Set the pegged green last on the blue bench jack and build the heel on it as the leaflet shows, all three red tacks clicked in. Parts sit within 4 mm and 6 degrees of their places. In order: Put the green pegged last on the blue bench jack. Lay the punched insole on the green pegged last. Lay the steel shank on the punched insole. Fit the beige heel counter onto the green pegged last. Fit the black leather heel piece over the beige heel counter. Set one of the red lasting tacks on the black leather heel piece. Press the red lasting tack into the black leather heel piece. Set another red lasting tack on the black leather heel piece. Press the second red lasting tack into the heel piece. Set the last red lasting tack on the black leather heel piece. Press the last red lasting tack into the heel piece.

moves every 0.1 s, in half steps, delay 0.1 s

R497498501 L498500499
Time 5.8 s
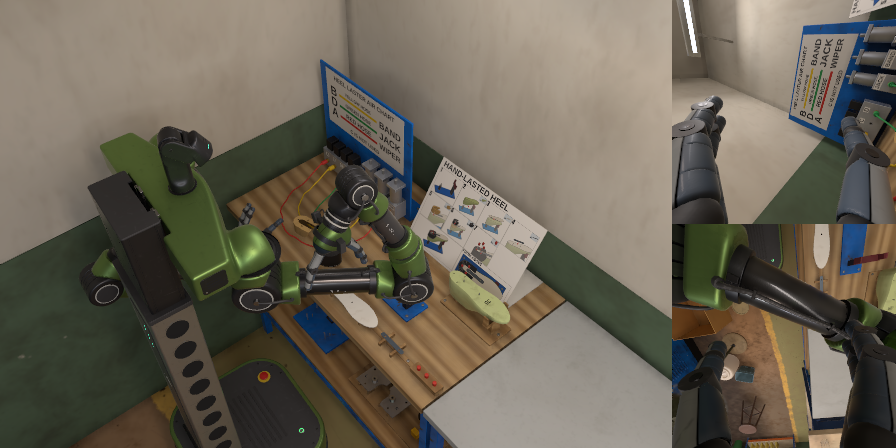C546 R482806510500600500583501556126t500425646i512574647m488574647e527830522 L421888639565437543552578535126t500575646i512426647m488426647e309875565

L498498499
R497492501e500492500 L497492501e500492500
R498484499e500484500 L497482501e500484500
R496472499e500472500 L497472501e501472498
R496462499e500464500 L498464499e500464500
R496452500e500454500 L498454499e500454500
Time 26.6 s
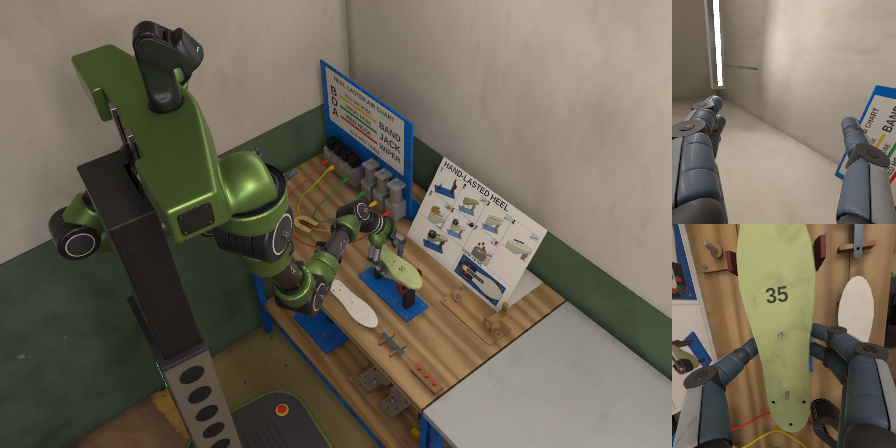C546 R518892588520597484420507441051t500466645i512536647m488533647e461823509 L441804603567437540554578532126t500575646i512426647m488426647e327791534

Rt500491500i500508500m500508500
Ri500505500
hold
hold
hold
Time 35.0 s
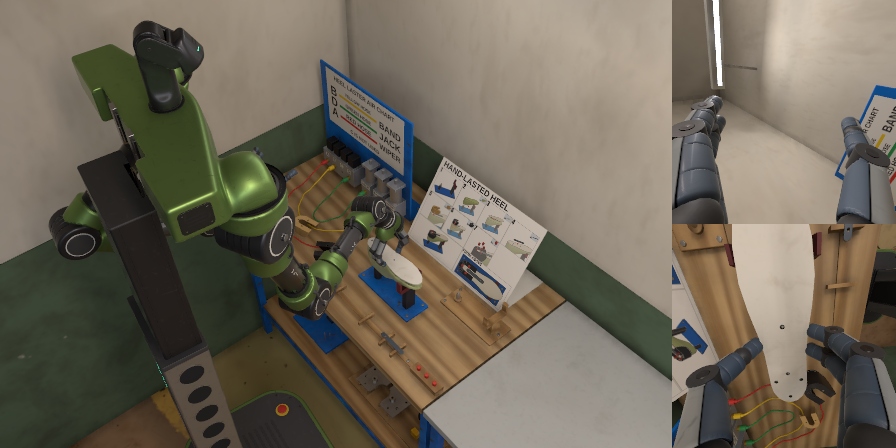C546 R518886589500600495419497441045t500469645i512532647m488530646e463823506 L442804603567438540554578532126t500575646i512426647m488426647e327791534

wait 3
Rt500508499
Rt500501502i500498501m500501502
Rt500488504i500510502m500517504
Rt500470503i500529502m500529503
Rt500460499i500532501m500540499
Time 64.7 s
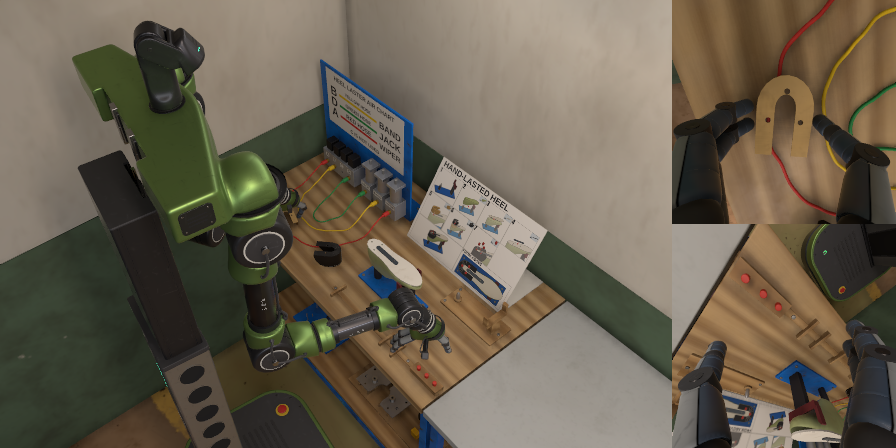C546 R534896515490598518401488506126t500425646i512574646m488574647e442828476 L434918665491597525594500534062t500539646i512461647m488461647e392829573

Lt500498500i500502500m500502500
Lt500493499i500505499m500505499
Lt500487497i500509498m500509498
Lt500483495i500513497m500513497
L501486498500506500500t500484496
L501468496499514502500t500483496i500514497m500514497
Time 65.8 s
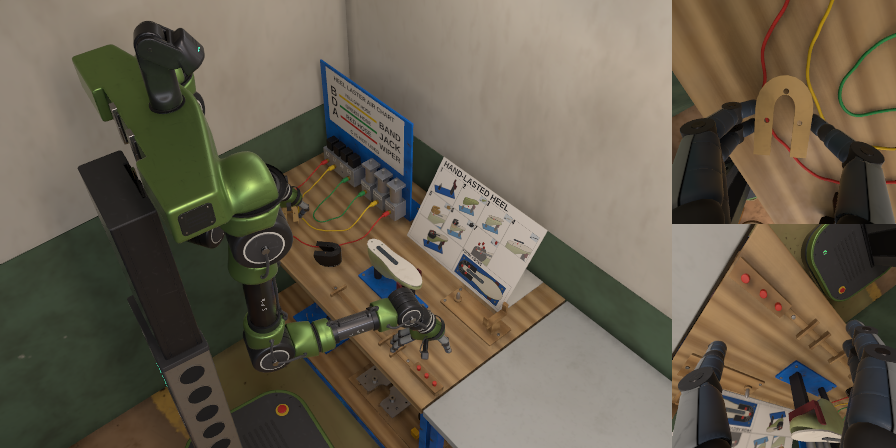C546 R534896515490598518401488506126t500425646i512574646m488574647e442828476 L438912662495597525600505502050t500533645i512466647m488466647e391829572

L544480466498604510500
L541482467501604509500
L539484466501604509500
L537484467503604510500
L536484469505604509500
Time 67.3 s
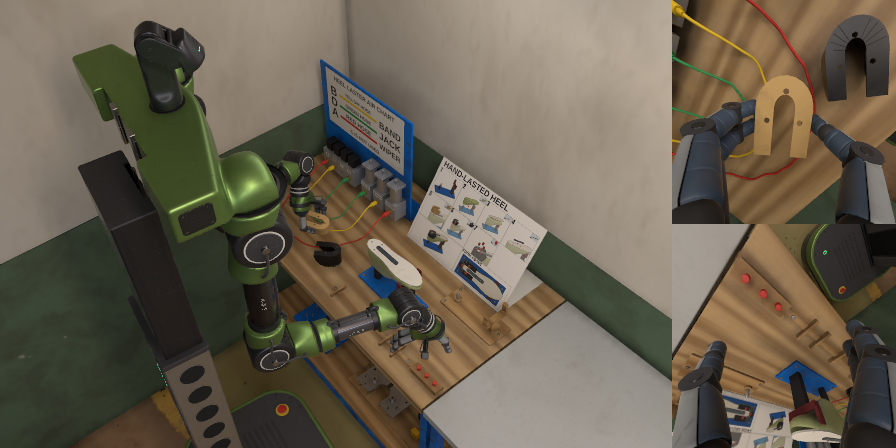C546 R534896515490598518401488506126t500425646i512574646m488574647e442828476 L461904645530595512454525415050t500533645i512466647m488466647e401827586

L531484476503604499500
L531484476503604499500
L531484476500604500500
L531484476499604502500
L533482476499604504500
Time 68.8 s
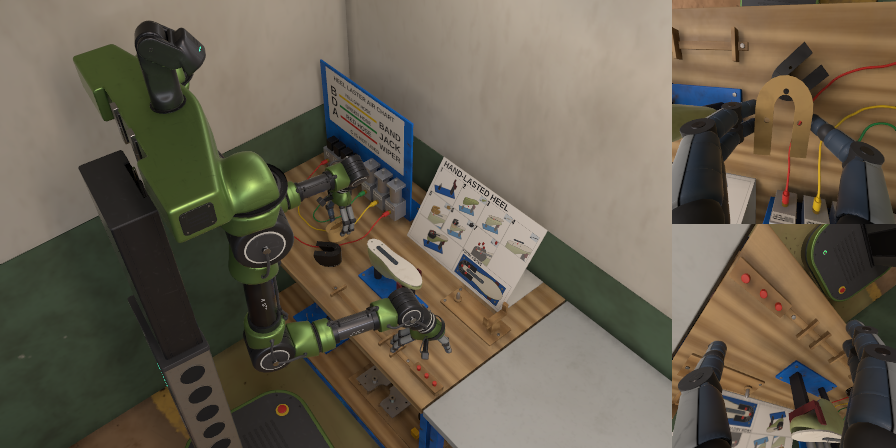C546 R534896515490598518401488506126t500425646i512574646m488574647e442828476 L481894630491596474449517584050t500533645i512466647m488466647e419823589

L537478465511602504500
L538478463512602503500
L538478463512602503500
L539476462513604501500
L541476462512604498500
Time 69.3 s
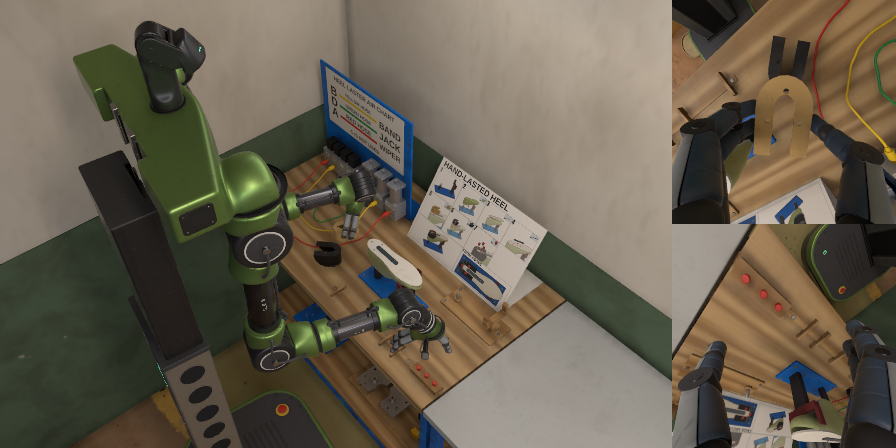C546 R534896515490598518401488506126t500425646i512574646m488574647e442828476 L488890624476597494514510599050t500533645i512466647m488466647e418824583

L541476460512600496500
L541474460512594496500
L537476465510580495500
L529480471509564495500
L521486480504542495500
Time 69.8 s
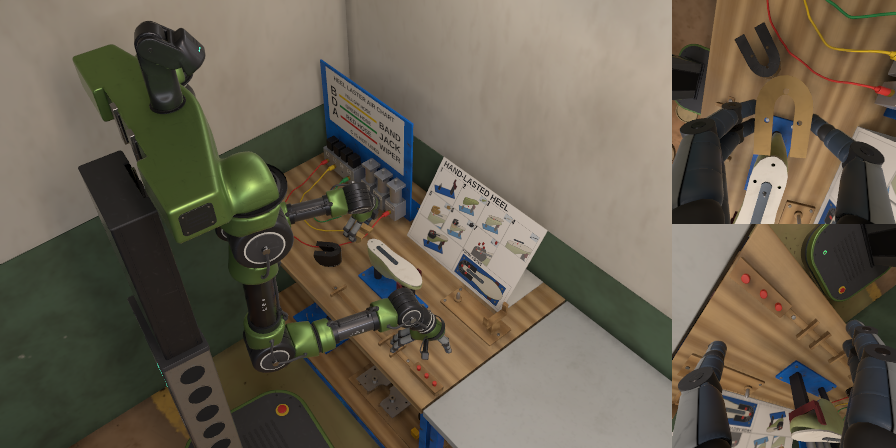C546 R534896515490598518401488506126t500425646i512574646m488574647e442828476 L496885617480597516570502571050t500533645i512466647m488466647e411827577

hold
L504496495501510498500
hold
hold
hold
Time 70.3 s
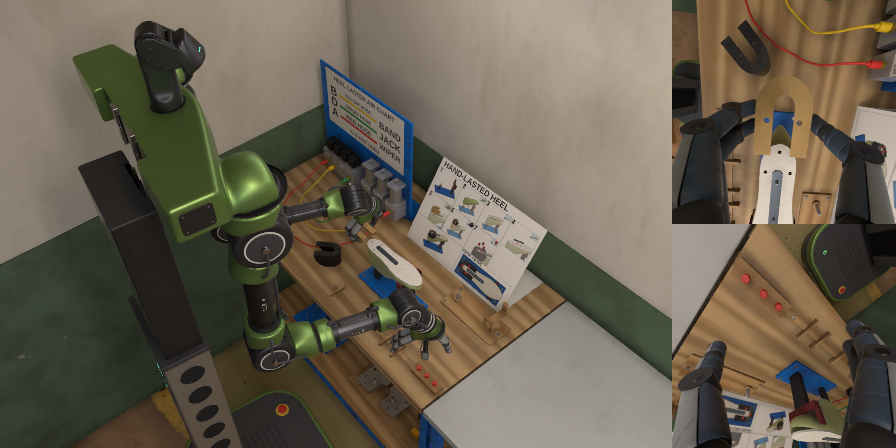C546 R534896515490598518401488506126t500425646i512574646m488574647e442828476 L499884615484597520580500561050t500533645i512466647m488466647e408827576

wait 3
L508502486
L520506471499498502500
L530510456
L534512451
L536512447
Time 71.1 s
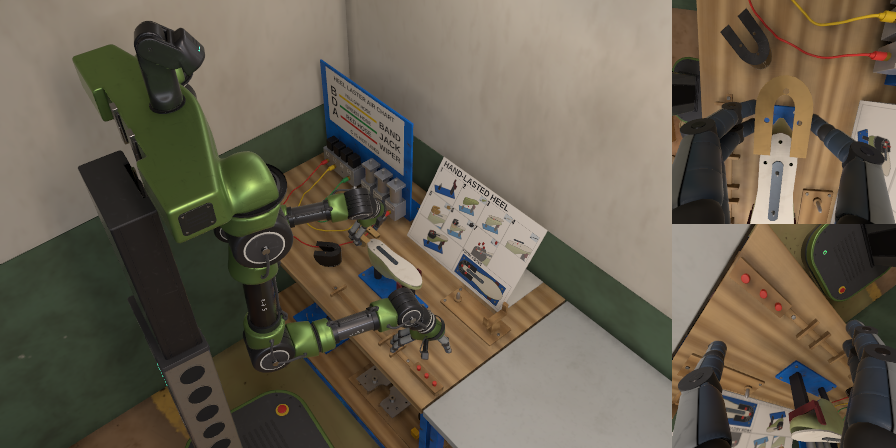C546 R534896515490598518401488506126t500425646i512574646m488574647e442828476 L502885611483597520579501561050t500533645i512466647m488466647e411827576

L536512447
L531510454
L525508463
L517506472
L513504479
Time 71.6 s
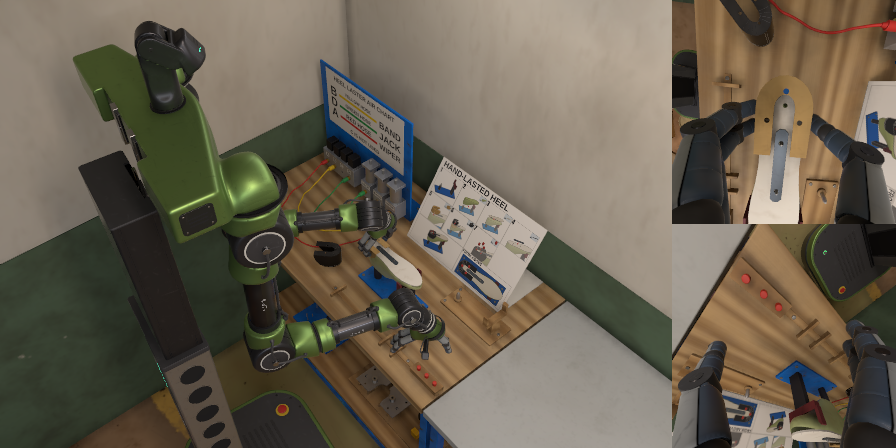C546 R534896515490598518401488506126t500425646i512574646m488574647e442828476 L508888602483596520579501561050t500533645i512466647m488466647e417825575

L508508486
L504512491
hold
hold
L498504499
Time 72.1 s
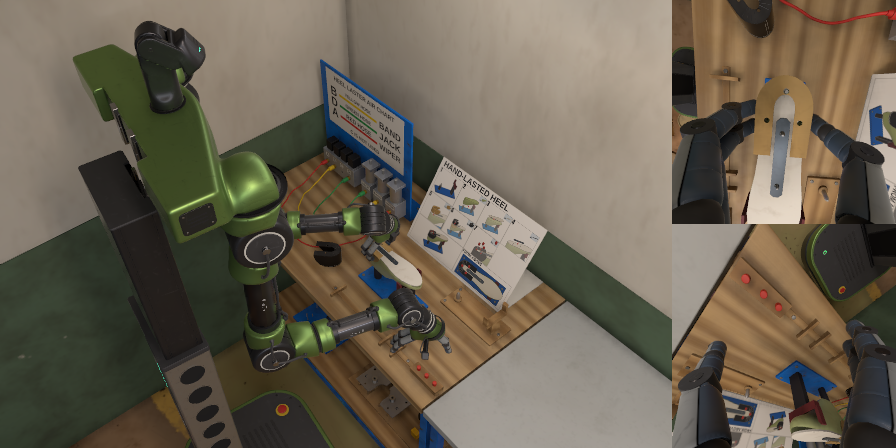C546 R534896515490598518401488506126t500425646i512574646m488574647e442828476 L510889600483596520579501561050t500533645i512466646m488466646e420825574

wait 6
Lt500492499i500507499m500507499
Lt500501500i500501500m500501500
Lt500502500i500499500m500499500
Lt500503500i500497500m500497500
Lt500503500i500496500m500496500
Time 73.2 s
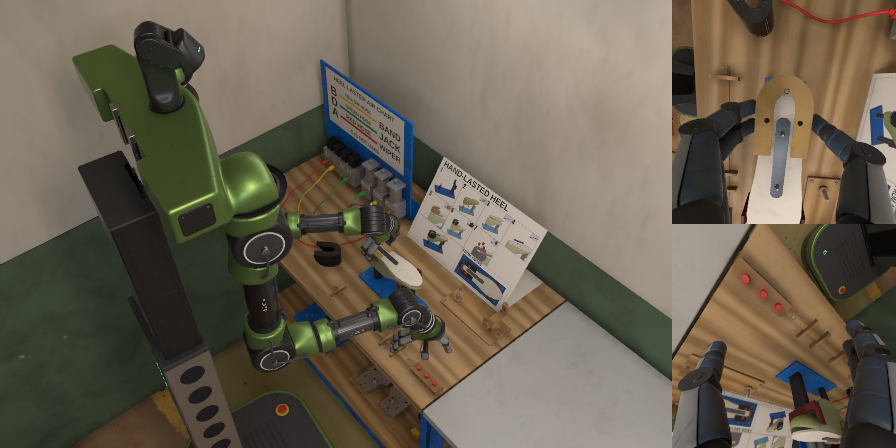C546 R534896515490598518401488506126t500425646i512574646m488574647e442828476 L510890600483597520579501561054t500535645i512464646m488464646e420824574

Lt500508500i500492500m500492500
Lt500515500i500486500m500486500
Li500488500m500488500
Lt500509500
Lm500497500
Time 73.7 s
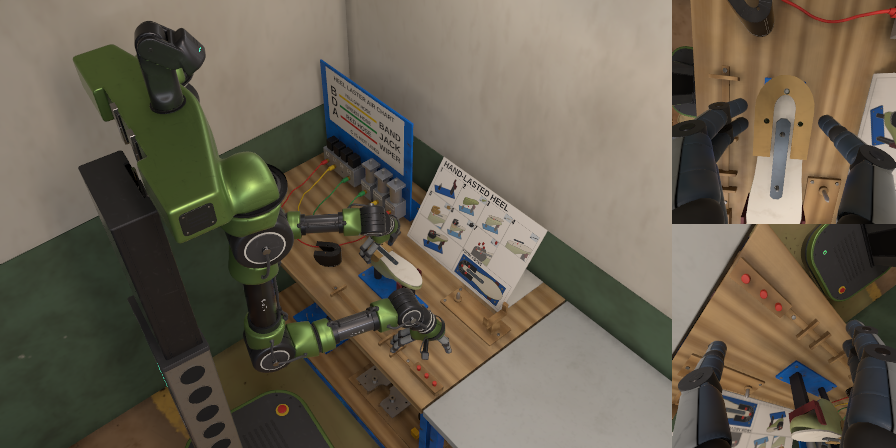C546 R534896515490598518401488506126t500425646i512574646m488574647e442828476 L510890600483597520579501561081t500549645i512451647m488451647e420825574

hold
hold
L498486499
L498462499
L495438502497490501500
L491424507492470503500
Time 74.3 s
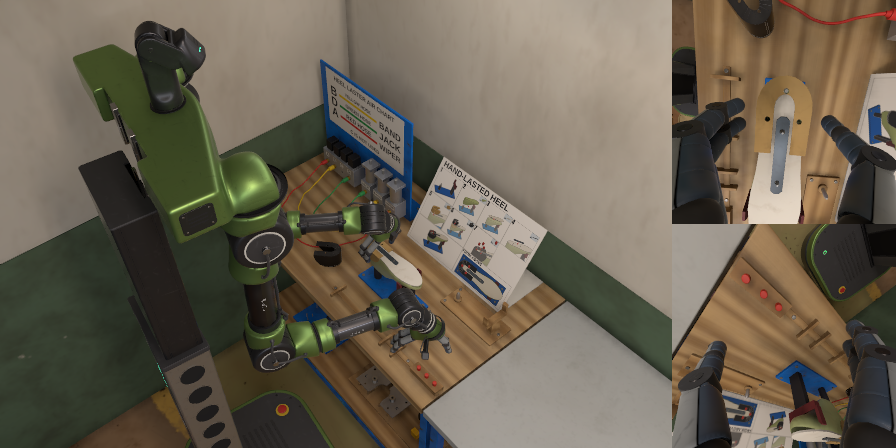C546 R534896515490598518401488506126t500425646i512574646m488574647e442828476 L510887600483597520579501561084t500551645i512450647m488449647e419825574

L482430514485444505500
L470450522481424503500
L459472527480410503500
L452492530480404501500
L449500531482400497500
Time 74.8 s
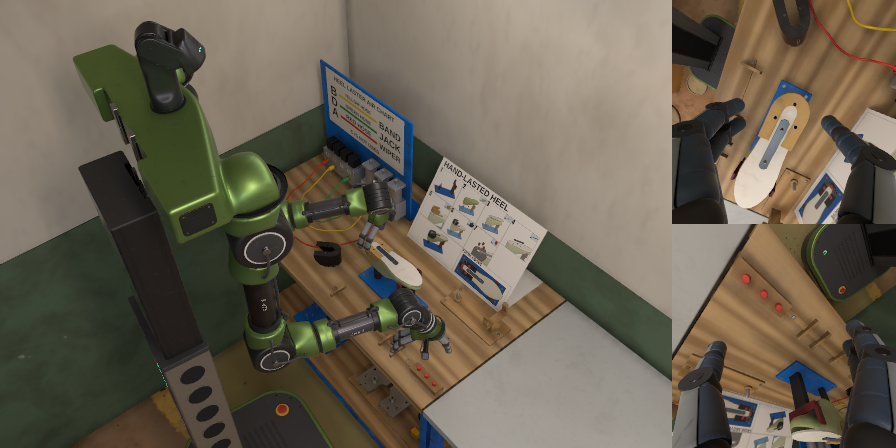C546 R535896515490598518401488506126t500425646i512574646m488574647e442828476 L505877603477597501548510587084t500551645i512450647m488449647e423823576

L450506530483400495500
L450508530481400493500
L453510527482402491500
L453510527481402488500
L456510525482402486500
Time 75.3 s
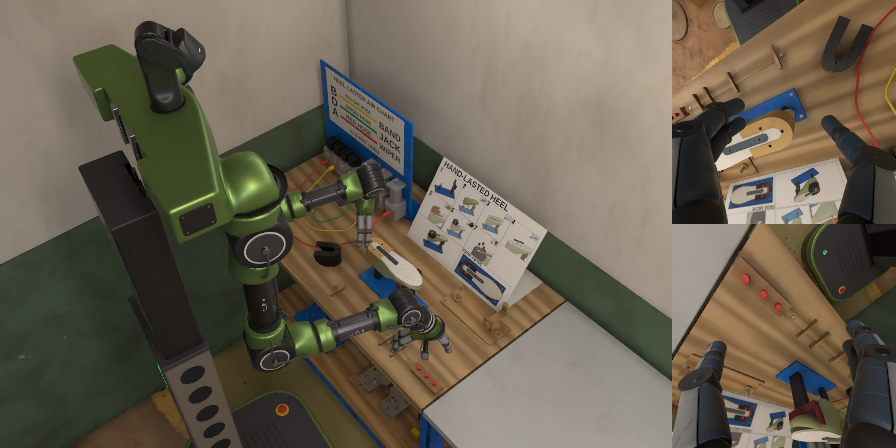C546 R534896515490598518401488506126t500425646i512574646m488574647e442828476 L496878608490597477484522596084t500551645i512450647m488449647e422823581

L454510525484402485500
L454510523487402484500
L455512521490402483500
L456514519492400482500
L459518516496400483500
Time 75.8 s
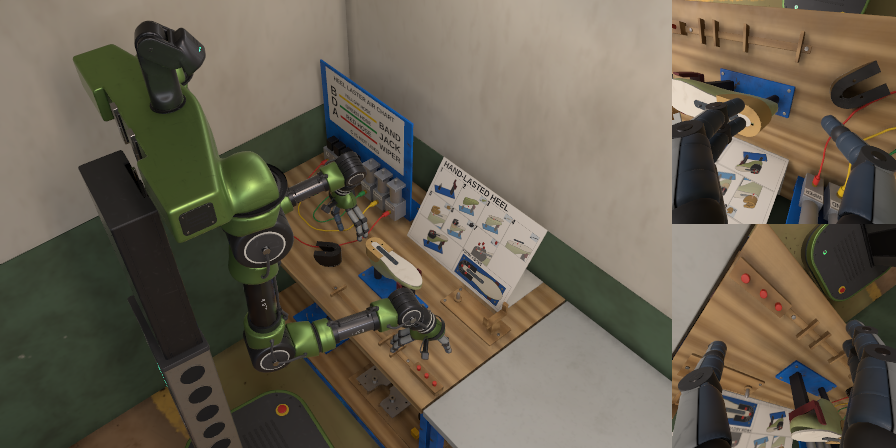C546 R534896515490598518401488506126t500425646i512574646m488574647e442828476 L489881612519593470432535565084t500551645i512450647m488449647e412826582

L462522515499400487500
L464526514501400492500
L465530512500398494500
L468532511501398498500
L468534511497398501500
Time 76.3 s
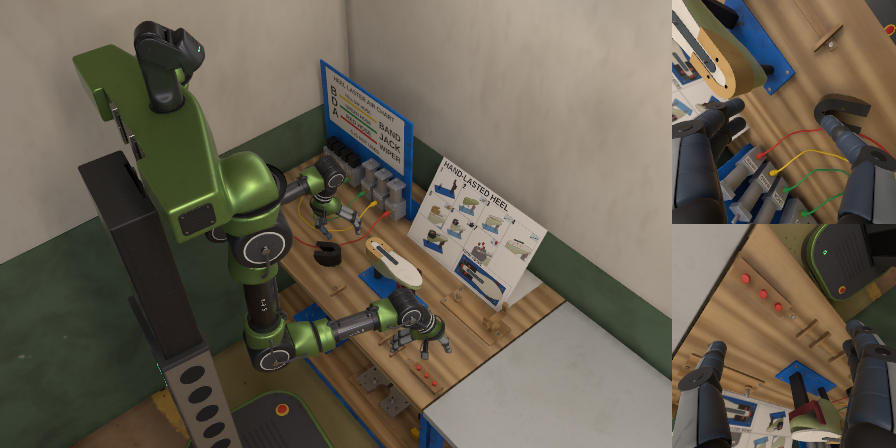C546 R534896515490598518401488506126t500425646i512574646m488574647e442828476 L483885615541591491409542509084t500551645i512450646m488449647e401828578

L469532514495398502500
L467534513491400505500
L467534513489400506500
L468534515484400509500
L467532517478402513500
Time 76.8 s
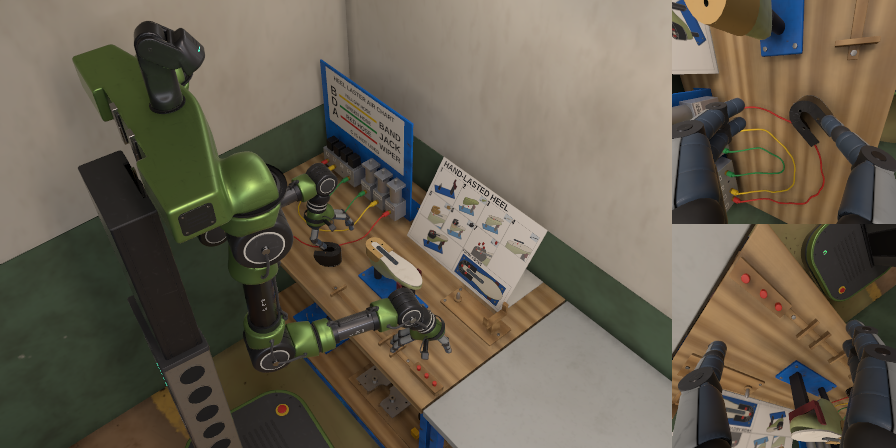C546 R534896515490598518401488506126t500425646i512574646m488574647e442828476 L477892618536592514423538448084t500551645i512450646m488449647e396829576

L467530519473404515500
L467530519467410519500
L467530519461416521500
L472530517460432519500
L480532513468450515500
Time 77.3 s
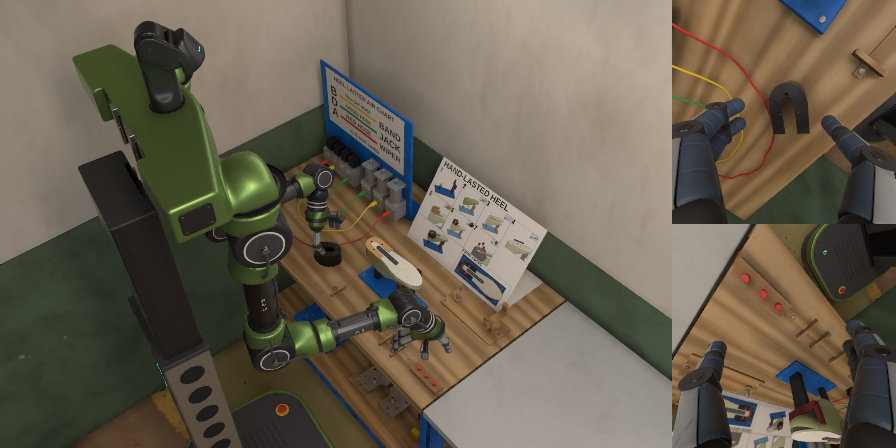C546 R534896515490598518401488506126t500425646i512574646m488574647e442828476 L470899622516598512466516407084t500551645i512450647m488449647e399828579

L487528506479470509500
L493520502
hold
hold
hold
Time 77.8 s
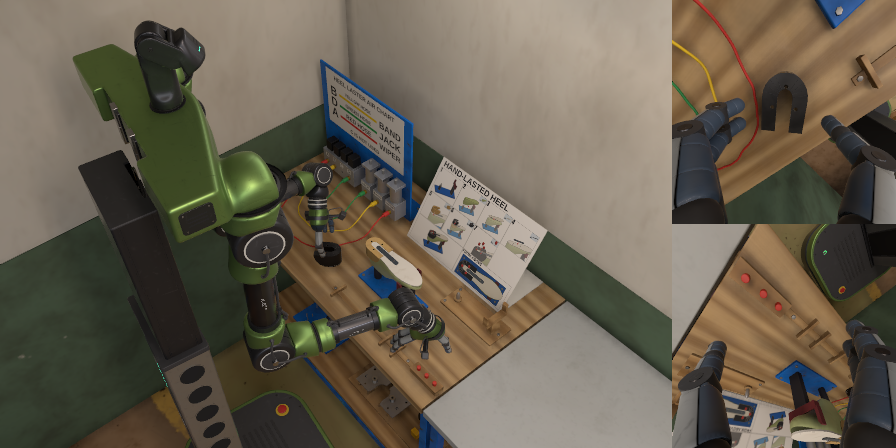C546 R534896515490598518401488506126t500425646i512574646m488574647e442828476 L468903623510600502483504402084t500551645i512450646m488449647e403828583

hold
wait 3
L497518501497500501500
L497538501495500502500
L499554502493502502500
L499558502493502502500
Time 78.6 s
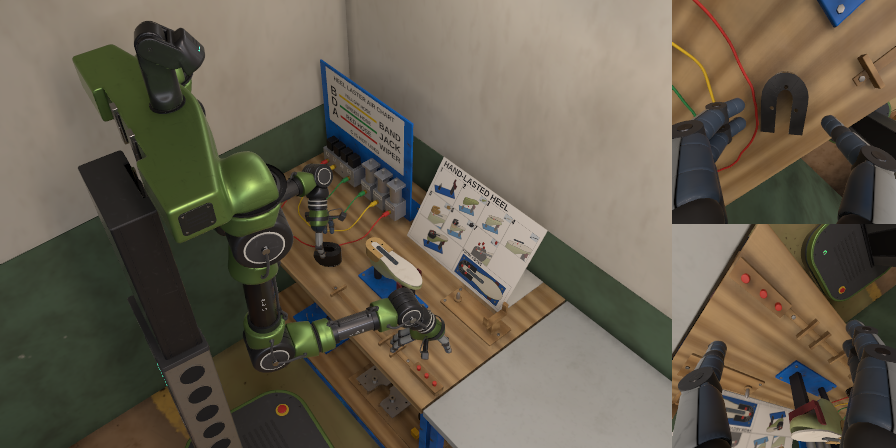C546 R534896515490598518401488506126t500425646i512574646m488574647e442828476 L468905623509600501483503402084t500551645i512450647m488449647e404827584

L499550502
L498540499
L498524499
hold
hold
